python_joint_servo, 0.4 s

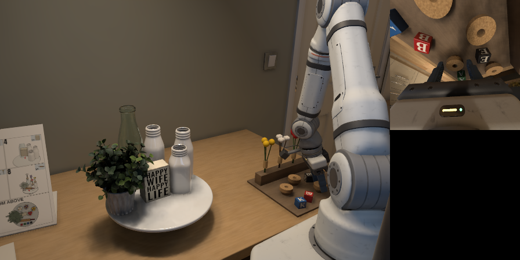R joints 35 33 132 -56 24 141, 334 -280 38, -18 -29 -94, 85 -52 0, 57. Torso joints 561. Base. Camera -209 559 591, 79 -49 -37, -53 -85 0
arm.servo_j([0.602, 0.574, 2.307, -0.986, 0.418, 2.460])
arm.gripper.move(0.057)
torso.move(0.561)
base.move(0.000, 0.000, 0.000)

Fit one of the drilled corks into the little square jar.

arm.gripper.move(0.035)
